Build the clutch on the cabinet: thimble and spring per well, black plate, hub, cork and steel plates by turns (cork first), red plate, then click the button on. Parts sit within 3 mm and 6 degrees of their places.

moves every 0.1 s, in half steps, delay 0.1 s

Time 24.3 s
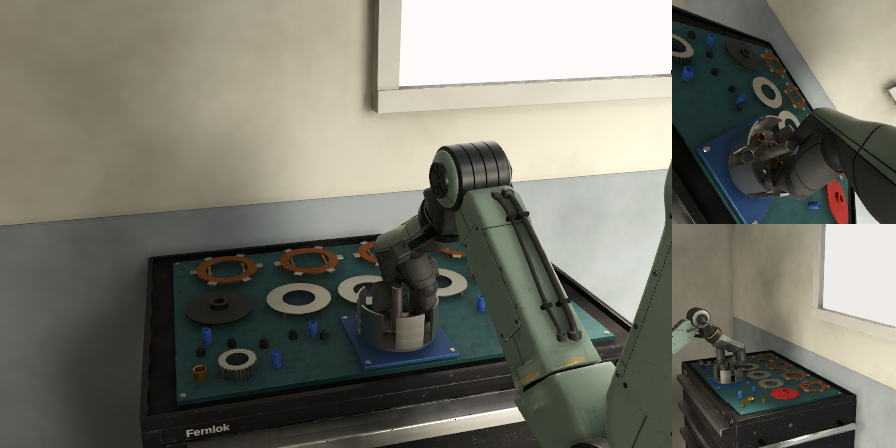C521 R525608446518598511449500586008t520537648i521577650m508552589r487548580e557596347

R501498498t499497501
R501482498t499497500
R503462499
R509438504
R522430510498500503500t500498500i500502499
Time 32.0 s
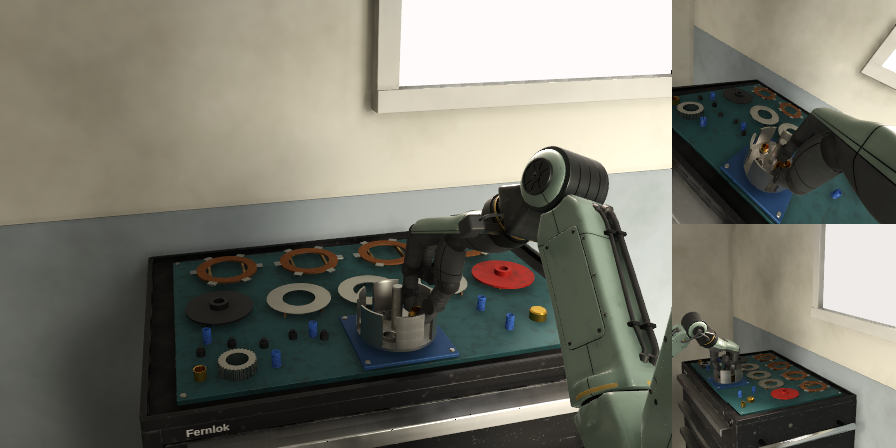C521 R526604438474597502455486588003t520539649i521569651m508553580r487550571e561596339

R497522501
R497518501t500505498i501494498
Rt500502500i500498500
Rt501500500i500501500
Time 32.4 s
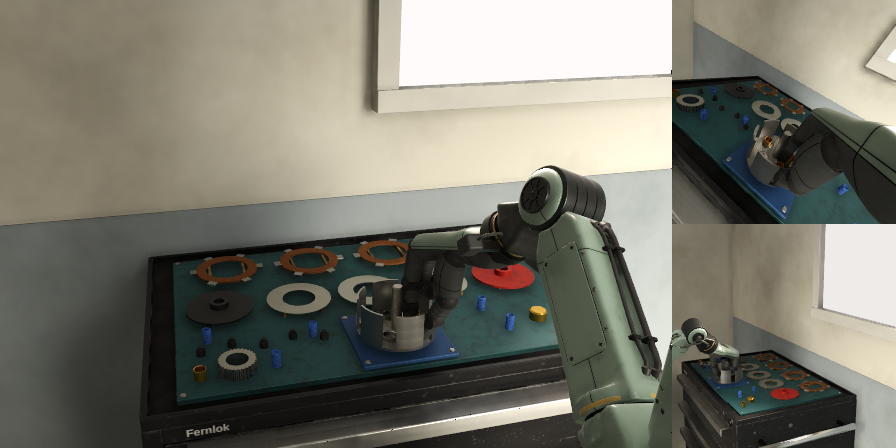C521 R526608438474597502455486588003t520539649i521569651m508553580r487550571e561597336

Rt500499500
Ri500501500
Rt500498500i500502500
Rt500496500i499504500
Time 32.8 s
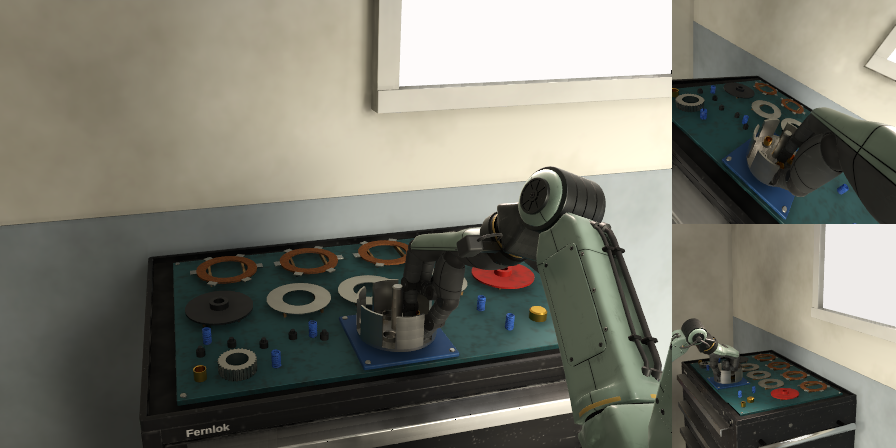C521 R526608438474597503455486588005t520538649i521570651m508553580r487550571e561597335

Rt500492500i499509499m500500502r500499502
Rt500492500i499511499m500499506r500499505
Rt500492500i499512499r500499506
Ri499510499m500500506r500500505
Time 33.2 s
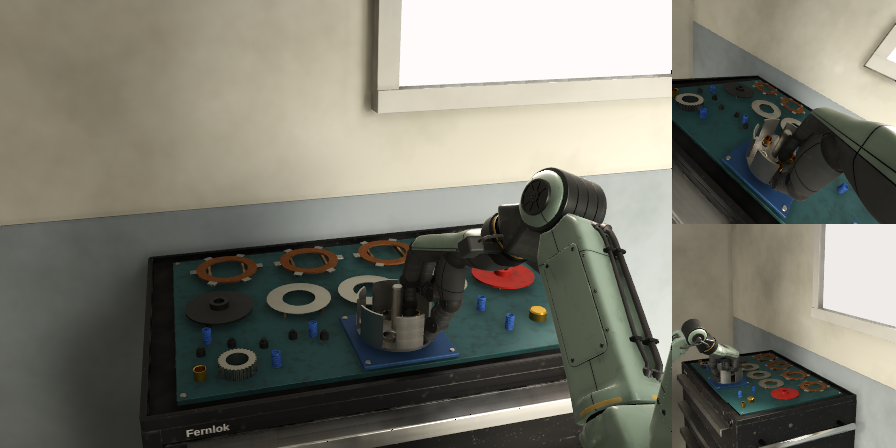C521 R526608438474597503455486588013t519532649i521576650m508552584r487548575e561597335

Rt501501500i500504500m499500505r500500504
Rt501506499i500499500m499500503r500500502
Rt501509499i500496500m500500498r500500498
R496502499500498500500m500500496r500500496
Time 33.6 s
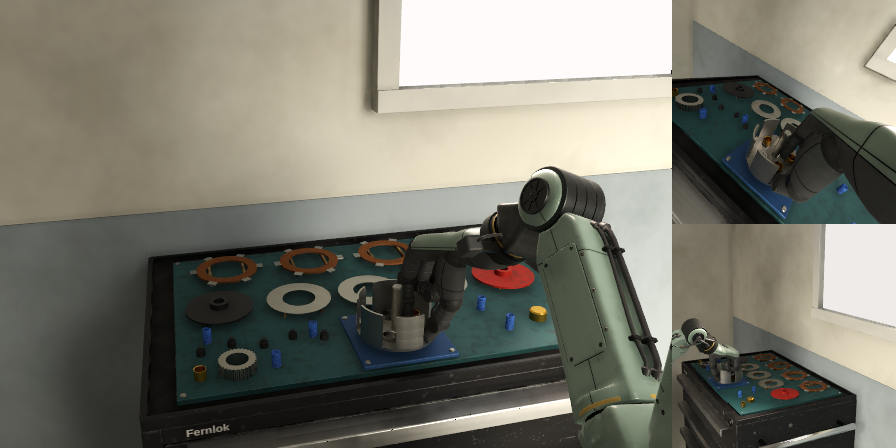C521 R526608438475597503455486588014t519533648i520579649m508552587r487548579e561597335

hold
Ri500497500m500500496r500500497
R497500498r500500497
hold
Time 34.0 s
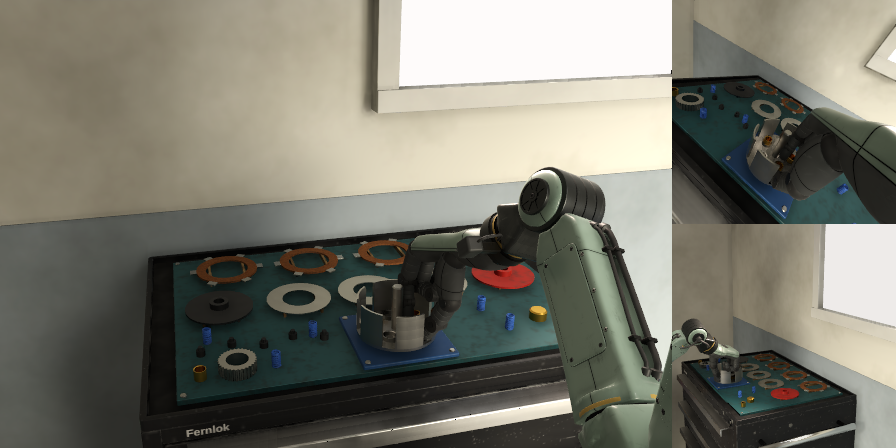C521 R526608438474597503455486588010t520536648i521577649m508552583r487548575e561597335

R496496499t501505499i501496499m500501499r500501498
R497480501t501511497i502490497m500501499r500501498
R498458499t501516496i502486496m500501497r500501498
R504426501502496497500t501514496m500500497r500501497
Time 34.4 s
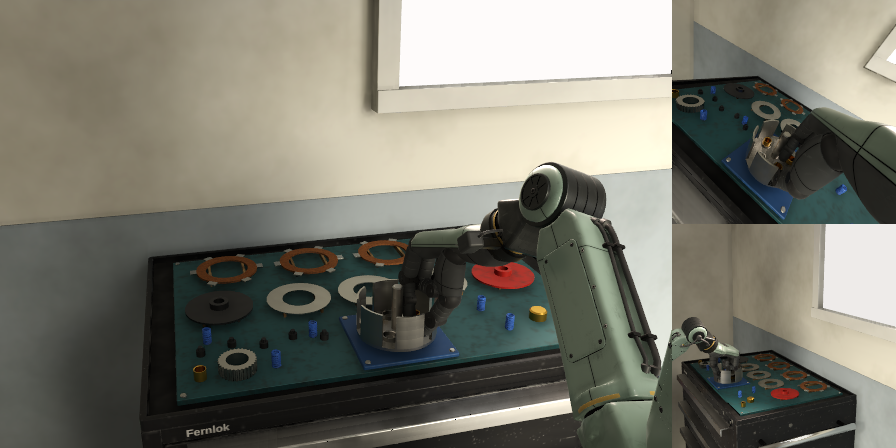C521 R526606438474597502455486588003t521540647i522571648m508553581r487549572e561597336

R517406504503492495500t500509497
R540424508507484490500t499500500i499502501m500499501r500500501
R563456511511478483500t499491503i499509503m500500503r500499506
R573488511512474479500t499486504i498513504m500499509r500498510
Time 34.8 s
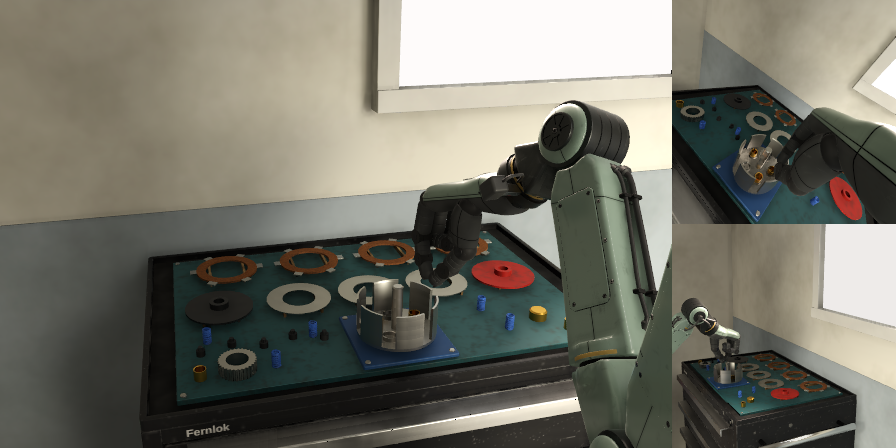C521 R532590439480598505447485583000t521548645i522566647m508553579r487550570e562596347

R575510510512472479500t499487503i498512503
R576520509514472480500m500501505
R575522510515472479500m500500503
R575524510515472479500m500500503
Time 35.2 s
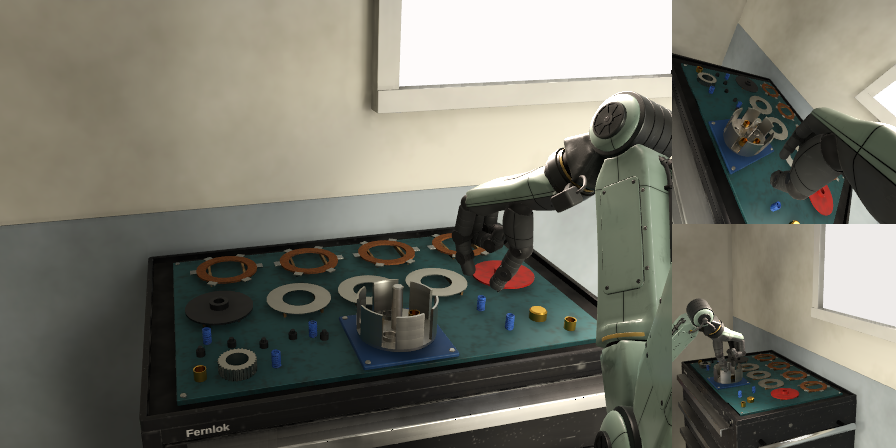C521 R549593441493599513429486569012t520534649i520579650m508553587r487548579e565595352

R575526510512474479500
R575526510512474479500
R574526509515474479500
R572524508515474479500
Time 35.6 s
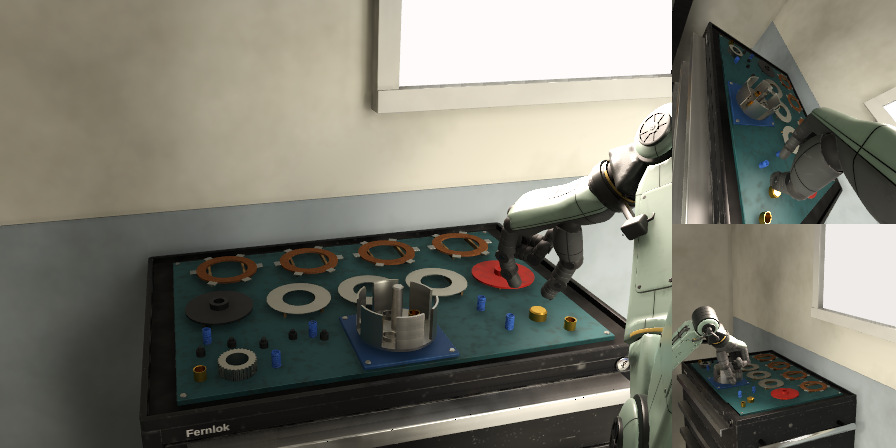C521 R567598444504597523414492551013t519534649i520579650m508552590r487548580e568594354

R566522506511476481500
R547516505507482486500
R528510505507490490500
R513504502503496495500
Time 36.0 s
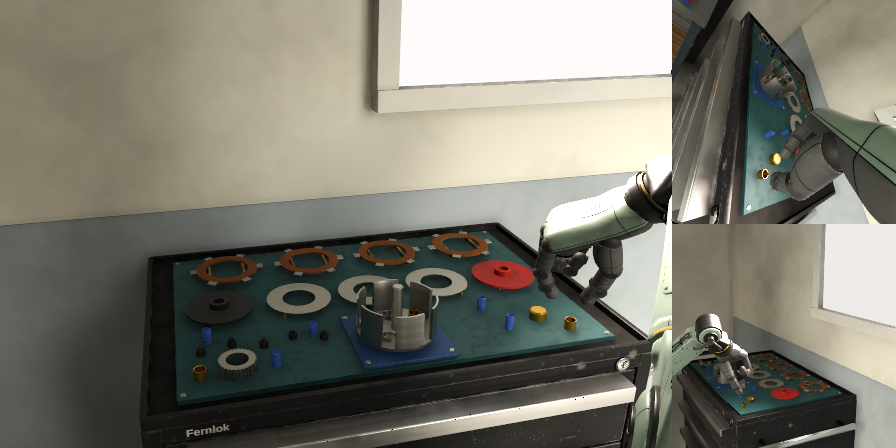C521 R579602446511594532407499536013t519534649i520579650m508552590r487548580e572594356

R504500501
hold
R500500500
hold
R500500500
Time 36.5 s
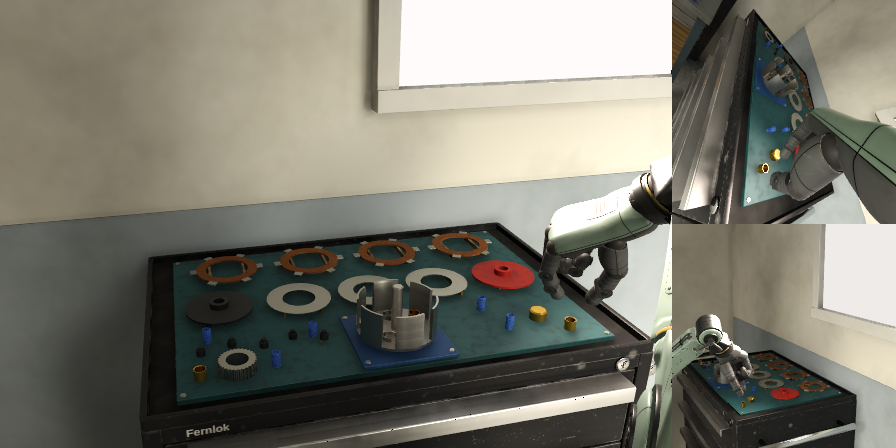C521 R581603446512594533406500535013t519534649i520579650m508552590r487548580e572594356

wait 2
R501514503
R502530504
R502540504
R501542503
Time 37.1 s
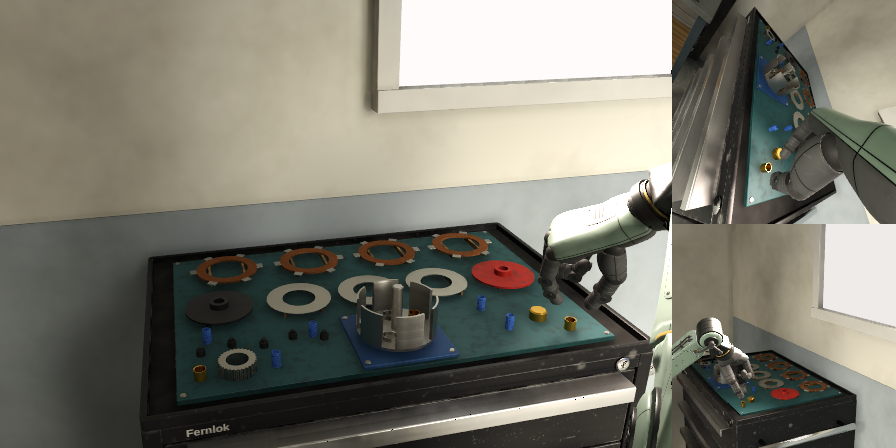C521 R581606447512594533406500535013t519534649i520579650m508552590r487548580e572594355

R500532500
R500516500
R500506500
hold
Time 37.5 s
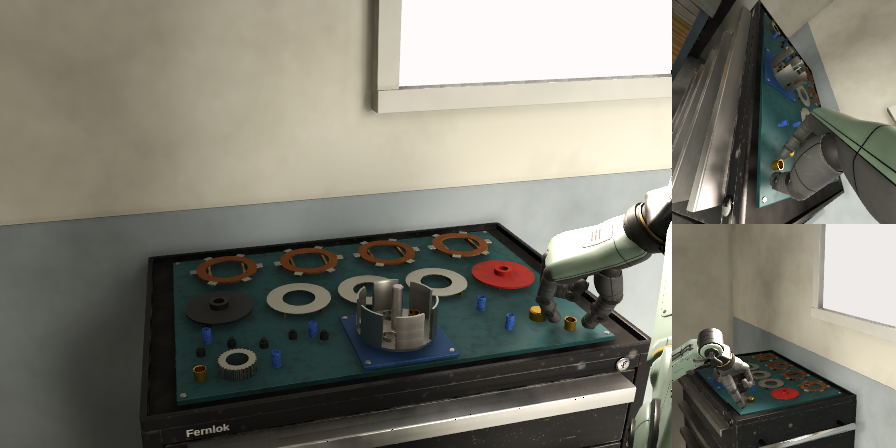C521 R581613447512594533407500535013t519534649i520579650m508552590r487548580e570595353

hold
Rt500502500i500498500
Rt500506500i501495500
Ri501494500
Rt500505500i501494500
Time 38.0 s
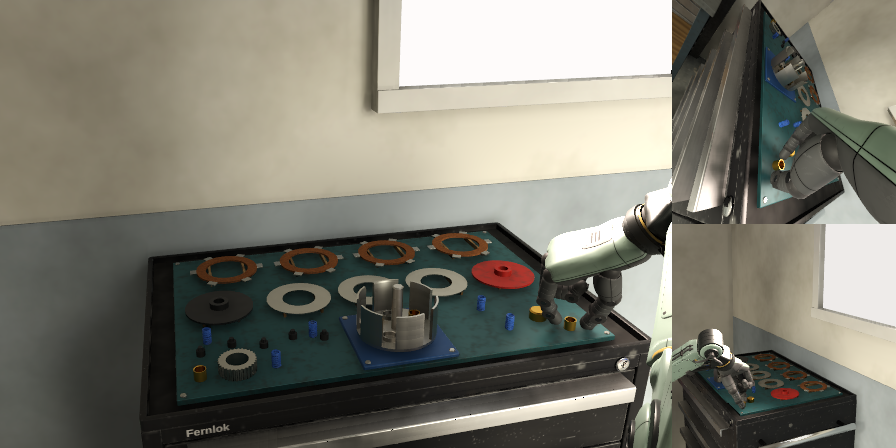C521 R581613447512594533407500535008t520537649i521576650m508552590r487548580e570595352

Rt500505500i500495500
Rt500505500i500495500
Rt500502499i500498499
Rt500504498i501494498m500500497r500501498
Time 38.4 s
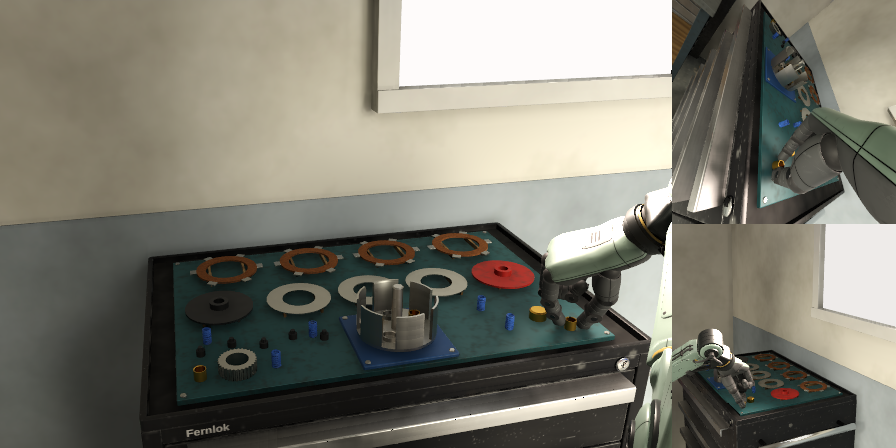C521 R581613447512594533406500535002t519541649i521572651m508552590r487548580e570595352

Rm500499496r500500496
Rt501506499i501494499
Rm500500496r500500496
hold
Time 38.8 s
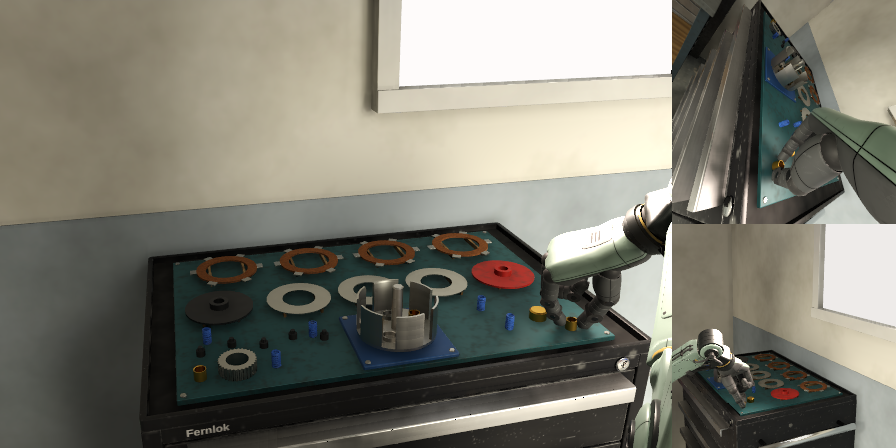C521 R581613447512594533407500535002t519541649i521571650m508551586r487548576e570595352

Rm500500496r500501497
R500498500
R500490500i501494498m500501497r500501498
R496480499
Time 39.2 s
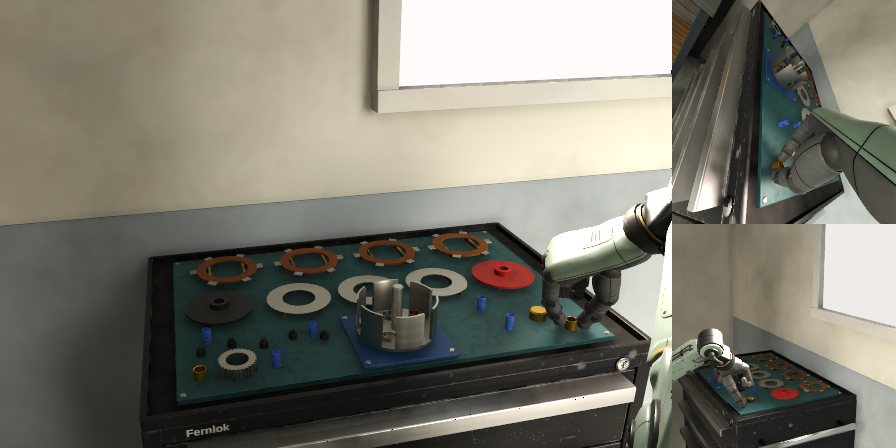C521 R581612447512594533407500535002t520541649i521571651m508552582r487549573e570595352

R477474499497502501500
R453472495494504501500
R429472490492506502500
R411472488492508502500
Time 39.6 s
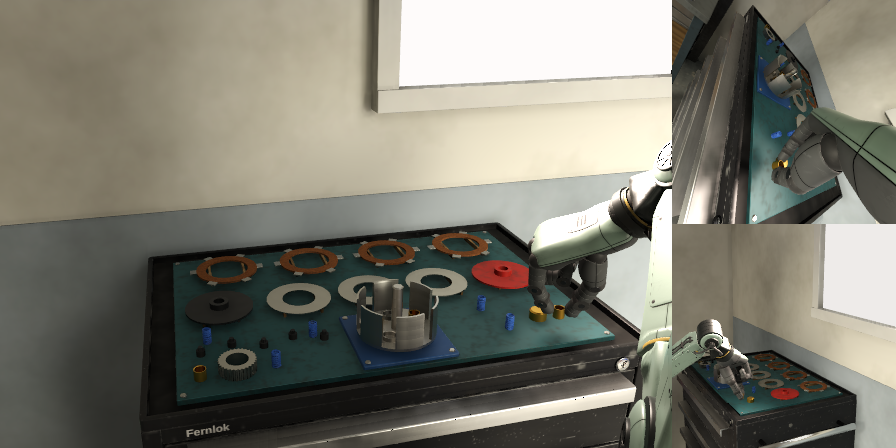C521 R574607446513595530407500537002t520541649i522571650m508553581r487550572e570594353

R405470486491510503500
R405470486491510503500
R405470486491510503500
R405470486489510505500
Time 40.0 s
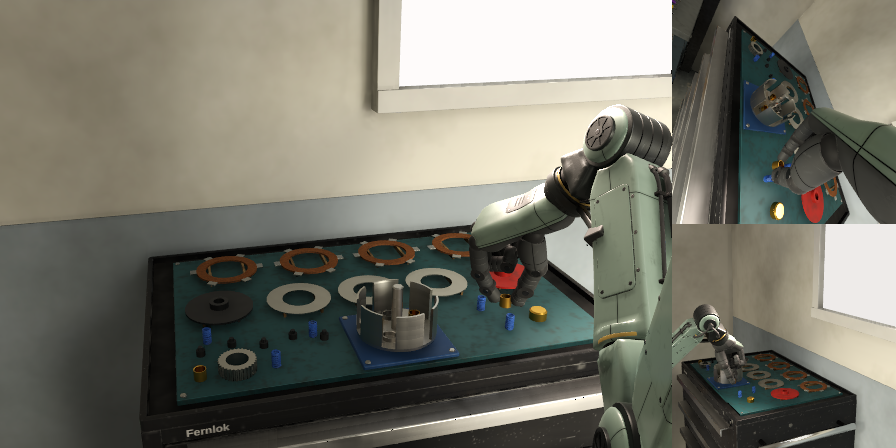C521 R553600443514597522410503544002t520541649i522571650m508553581r487550572e565595353

R407470487489510505500
R407470487491510503500
R407470487491508503500
R410472487489508505500
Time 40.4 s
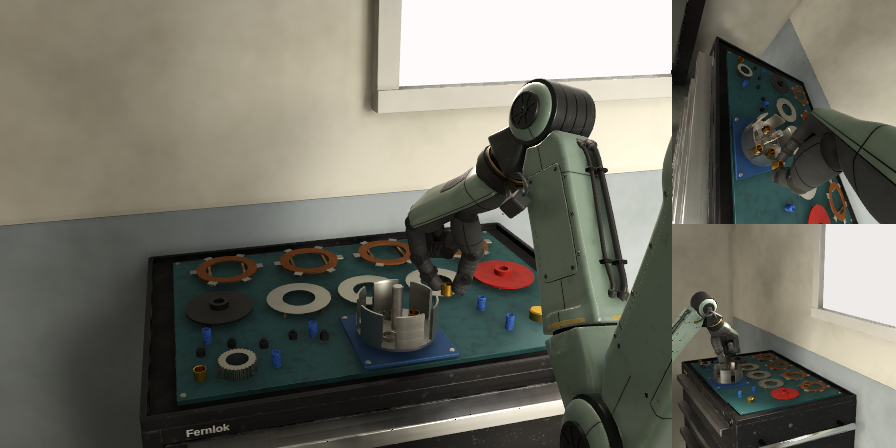C521 R532594439514598513414505551002t520541649i522571650m508553581r487550572e560594357

R423484489489508502500
R441500494490506500500
R466514496491502499500
R488518499493500500500
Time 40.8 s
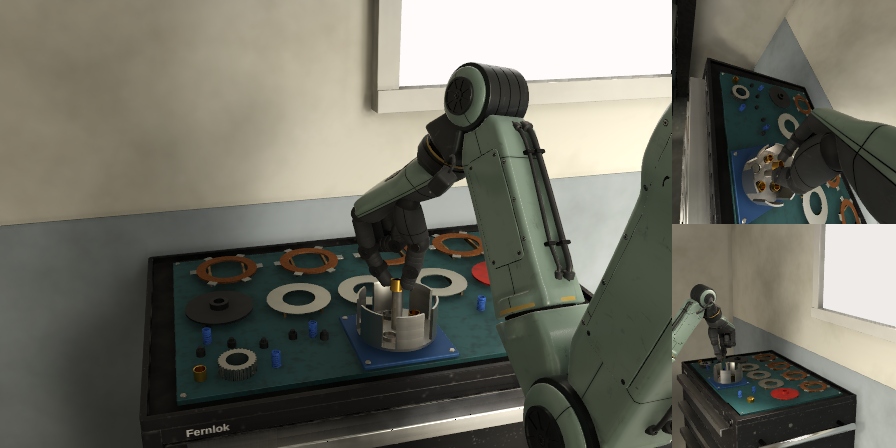C521 R517592437514599505417509555002t520541649i522571650m508553581r487550572e554592363

R499512502
R502506501
hold
hold
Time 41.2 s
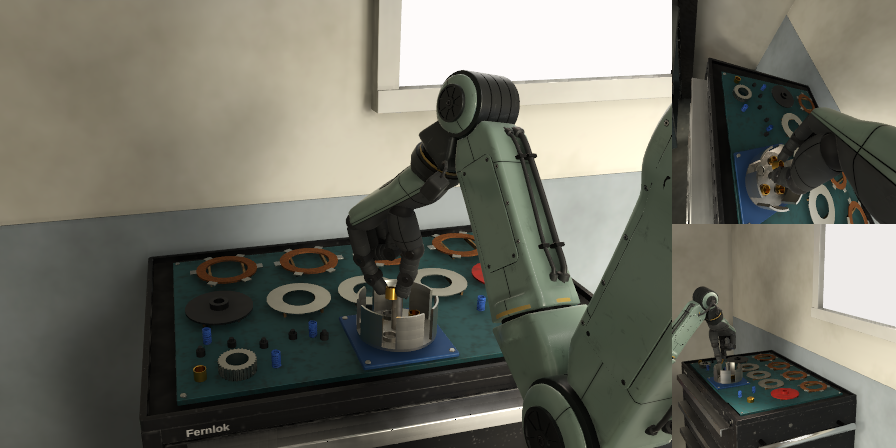C521 R516594437514599502417510555002t520541649i522571650m508553581r487550572e553592363

R500502500
hold
hold
hold
R499512497
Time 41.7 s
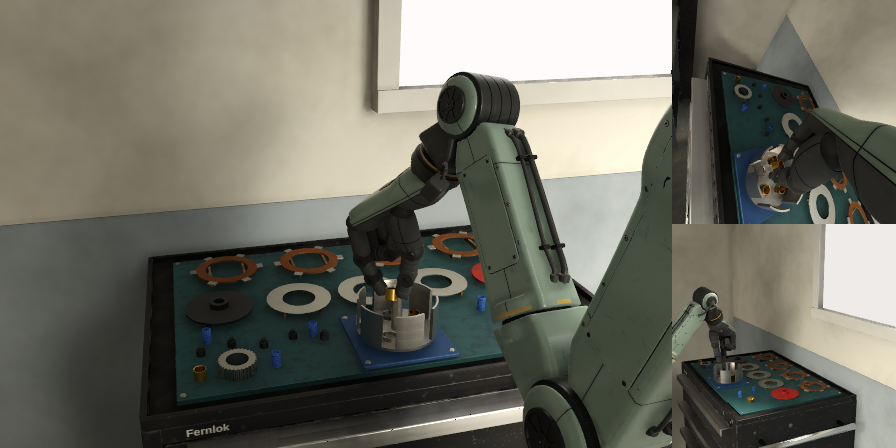C521 R516595437514599502417510555002t520541649i522571650m508553581r487550572e554592362

R499526497498498499500
R500542500
R500550500
R500542500
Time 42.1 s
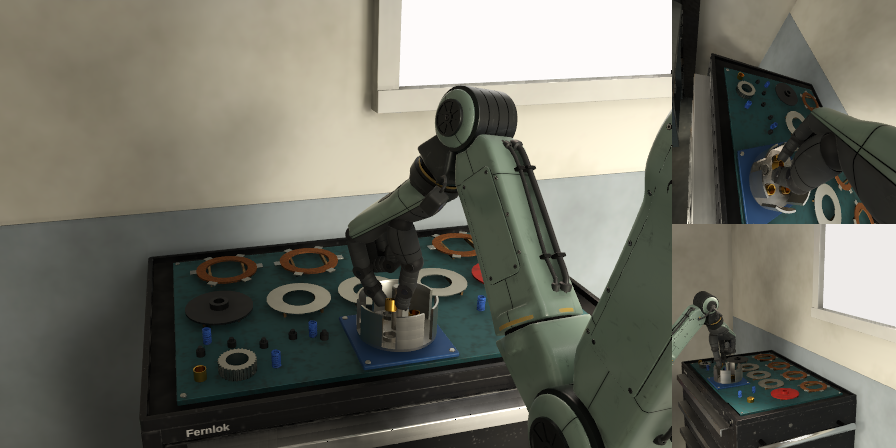C521 R516600437514599502417511554002t520541649i522571650m508553581r487550572e554593359

R500526500
R500516500
R500514500t500505499i500496499
R500508500t500502500i500499500
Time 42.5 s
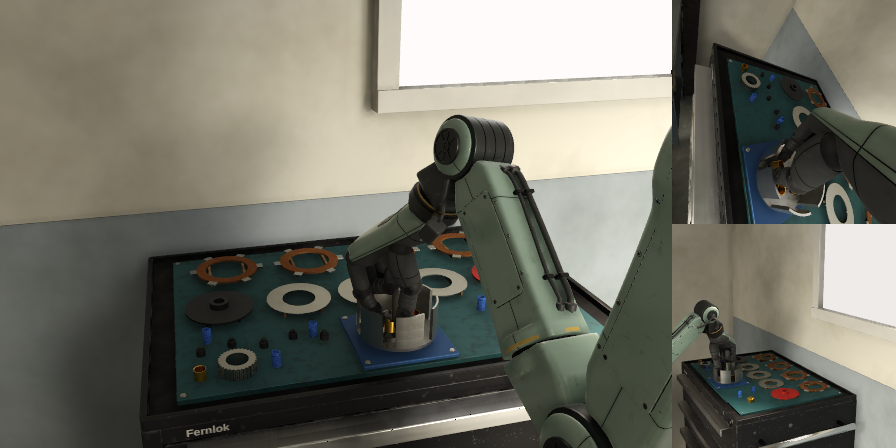C521 R516607437514599502417511554002t520541649i522571650m508553581r487550572e556594355

Rt500499500i500501500
hold
Rt500499500i500501500
Rt500498500
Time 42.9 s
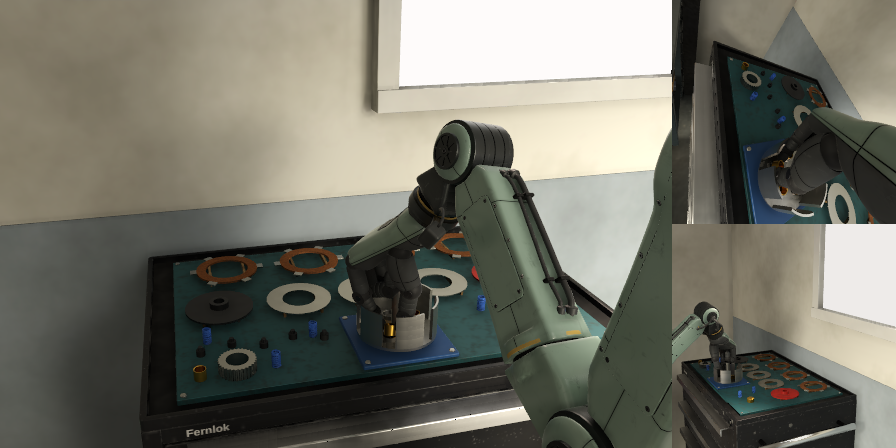C521 R516608437514599502417511554004t519540649i521573651m508553581r487550571e556594355

Rt500496500i499503500
Rt500494499i499505499m500500502r500500503
Rt501493499m500498504r500499506
Rt501493500m500498505r500499508
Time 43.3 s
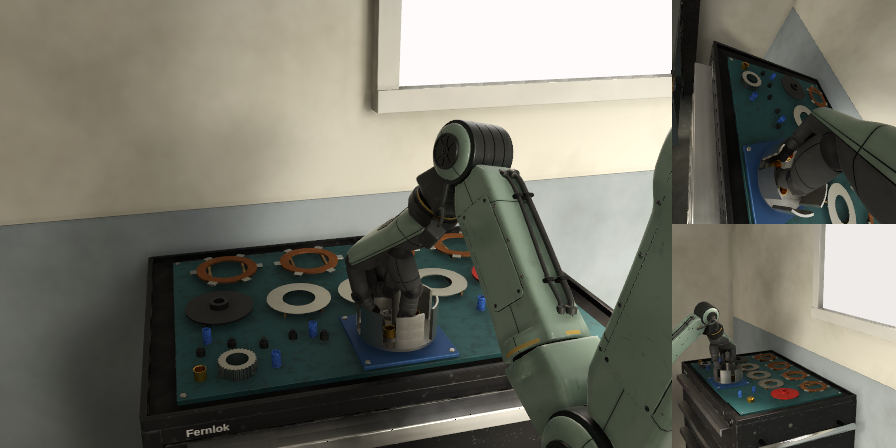C521 R516608437514599502416511554005t519539648i521573650m508553581r487550572e556594355

Rt502492501i499507501m500498505r500499508
Rt503492502i499507502m499500504
Rt503492502i499508502m499501505r500500506
hold
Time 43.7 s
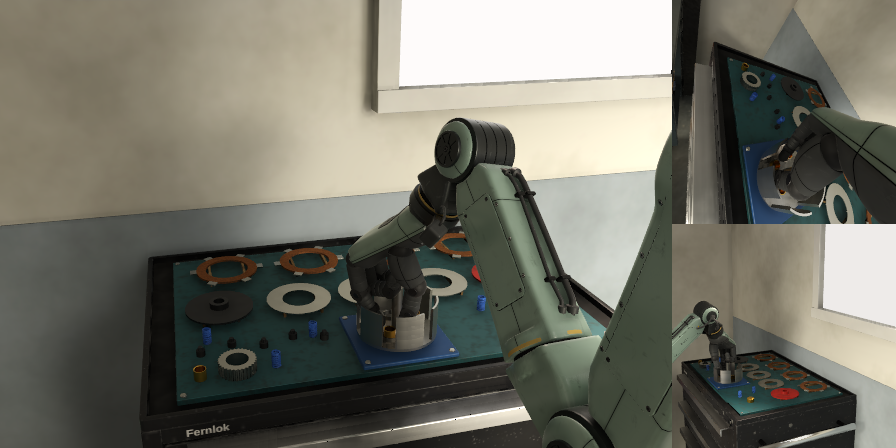C521 R516607437514599503416510554006t518538647i521574649m508551586r487548579e556594355

Rt504492502i499507501m500502505
R500506500498502499500m500503505
R500492500500502500500t505492501i499506500
R497470498t505492501
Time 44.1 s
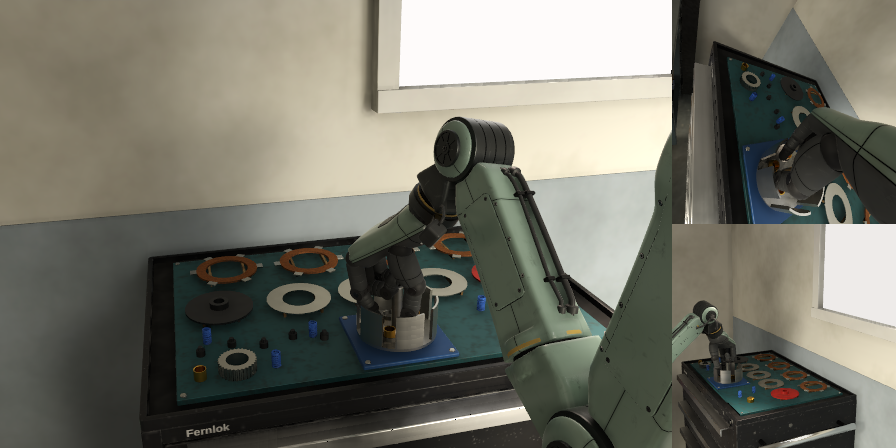C521 R516606437515599503417510554010t517536648i521576650m508553592r487548582e556594355

R481440492502502504500t505494501r500500499
R463426487507502505500t503496501i499503500m500500499r500500497
R436444480507504505500t499501500i500499500m500499498
R413476475503504502500t497504499i500497500r500500498
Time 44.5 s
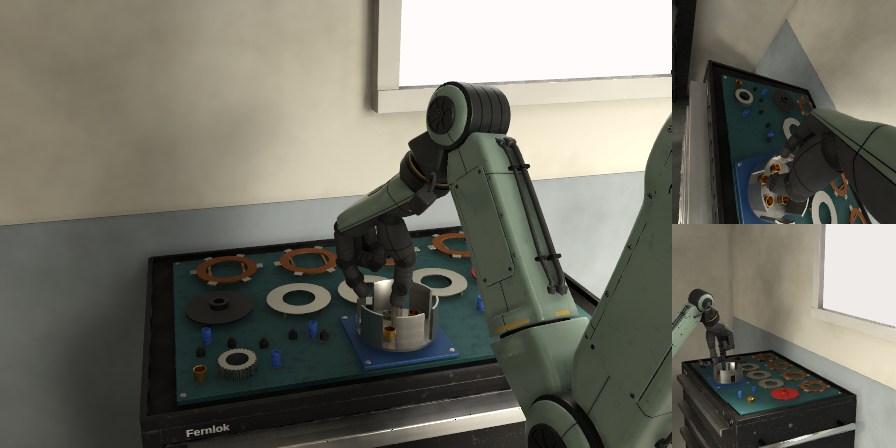C521 R510594435512599507417506555021t523528650i520582650m508554592r487548581e553593359

R404502473503502502500t497505499m500499498
R403518472503502502500m500499498
R404522471503502502500
R405522472503502502500
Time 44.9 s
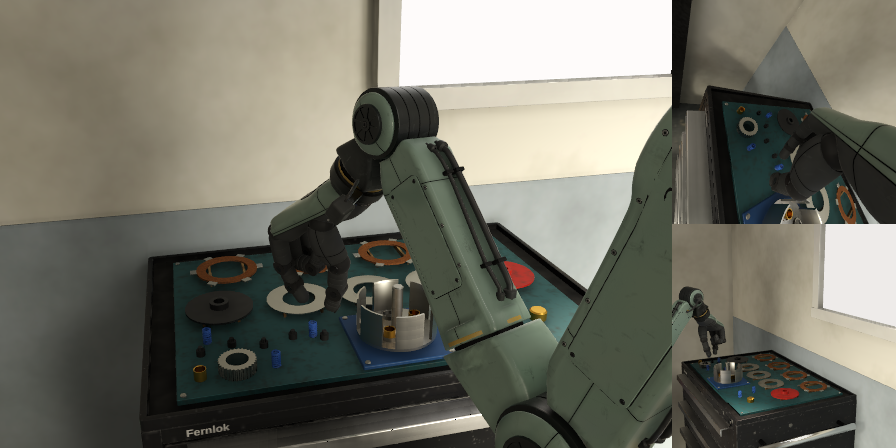C521 R489595429511599509418504558014t520533649i520579650m508553590r487548580e547593358

R404524473505502503500
R404524473
R409522474502502504500
R419520476502502504500
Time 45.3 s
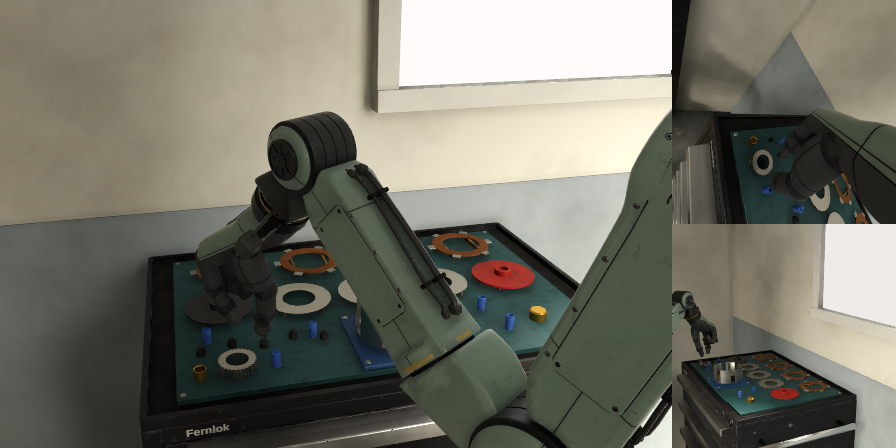C521 R468600423511599511419502559013t520533649i520578650m508553590r487548580e541592355

R444514483
R470510491
R487504498501500503500
R496502499
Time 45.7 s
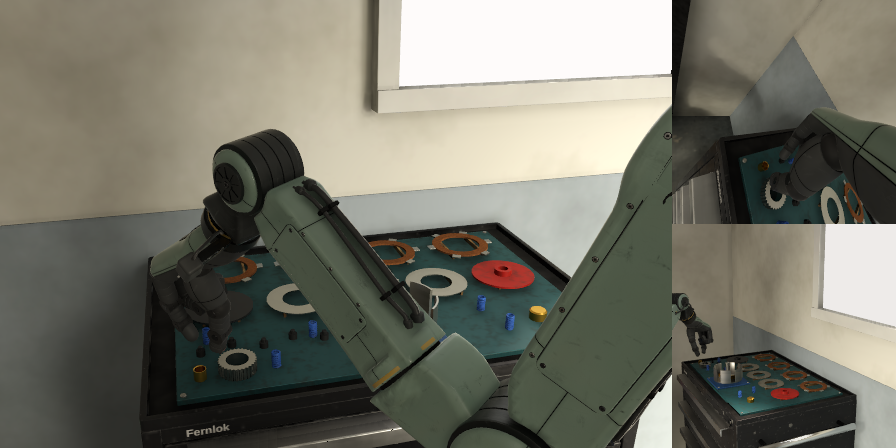C521 R457602420510599511420501559013t520533649i520578650m508553590r487548580e536591355

R497500501502500501500
hold
hold
hold
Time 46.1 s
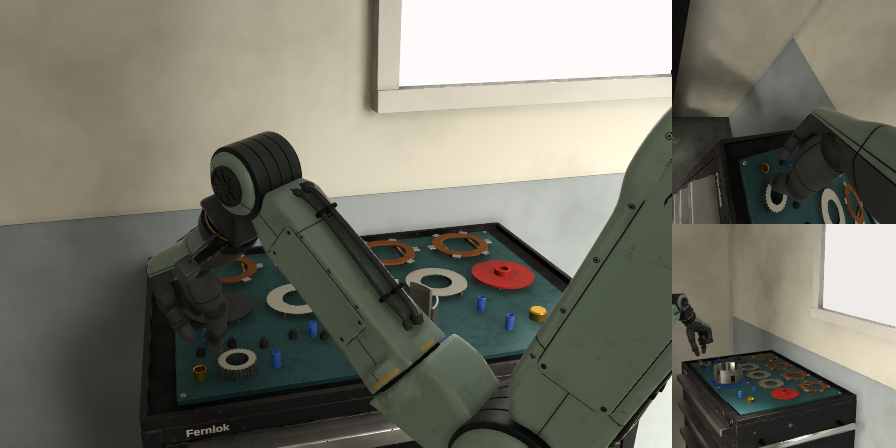C521 R456602420509599512420500559013t520533649i520578650m508553590r487548580e536591354

hold
R498516496
R495532494
R496540495
R498540496
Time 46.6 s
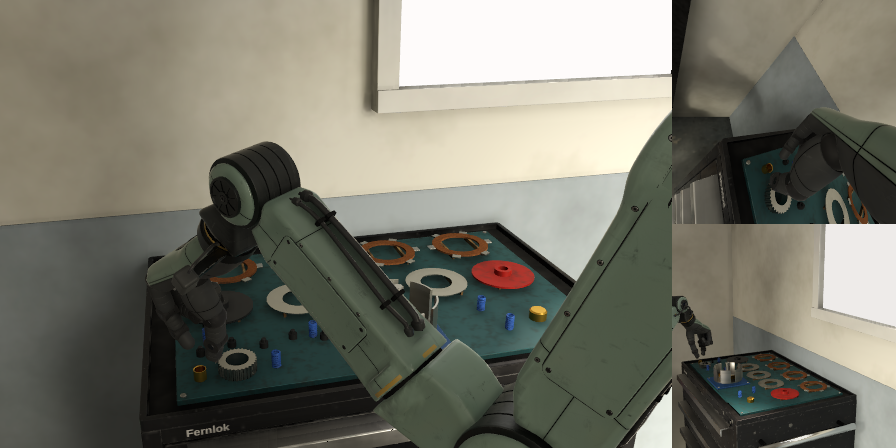C521 R456606419509599512420500559013t520533649i520578650m508553590r487548580e537592353

R498530499
R500518500
R500508500
hold
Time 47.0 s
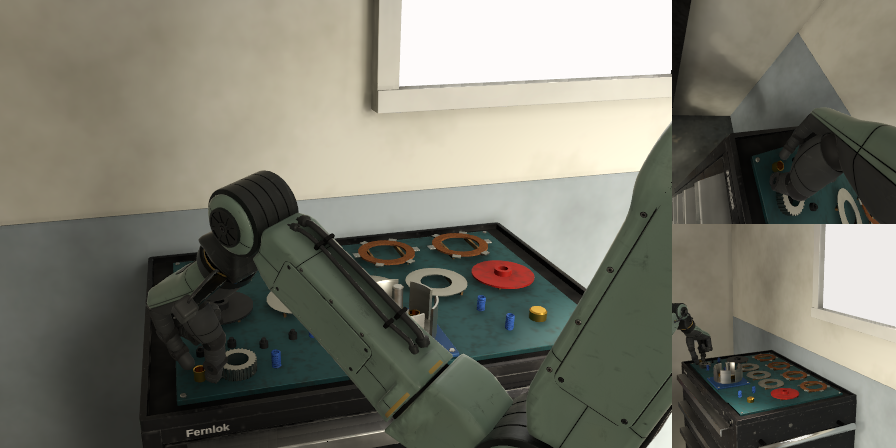C521 R456613419509599512420500560013t520533649i520578650m508553590r487548580e539593351

R500500500
Rt500503500i501496500
Rt500504500i501494500
Rt500504500
Rt499504500i500494500
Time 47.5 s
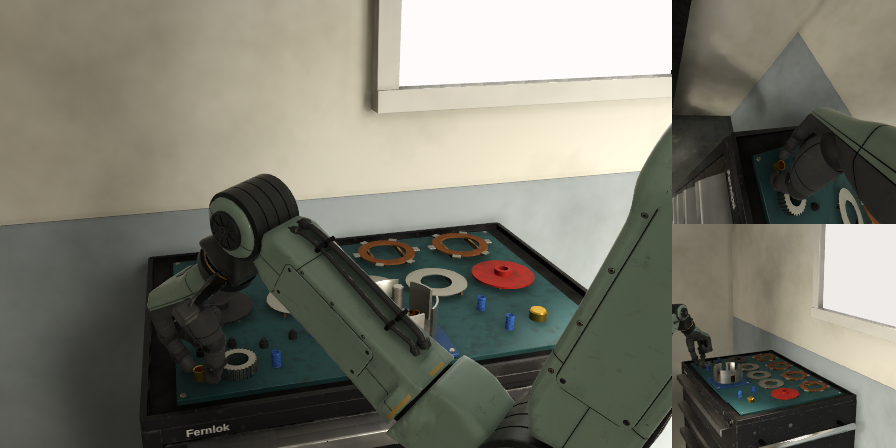C521 R456613419509599512420500559010t520535649i521575650m508552590r487548580e539593351

Rt499504500i500495500
Rt500504500i501494500
Rt500501499i500497499
Rt501505498i501494498m500500498r500500497
